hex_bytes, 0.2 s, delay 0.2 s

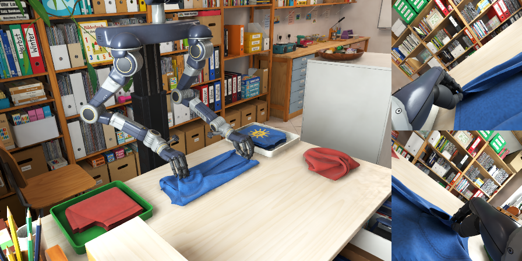R -78 657 1106, 37 83 -43, 54 -57 -62, 0, tips 15 38 124, 22 51 126, 4 51 126, -12 47 121, -28 49 109. L 215 679 1282, 37 83 -42, -55 56 62, 0, tips 16 -35 123, 21 -49 125, 3 -46 125, -13 -47 122, -27 -49 109. Base. Camera 717, -2 38 92, 100 5 0

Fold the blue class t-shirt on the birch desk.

7FC7A481D7E28017FBFFF8008008008008008008008008008008008008008008007F581A81281880B7F8FFF800800800800800800800800800800800800800800800800800800
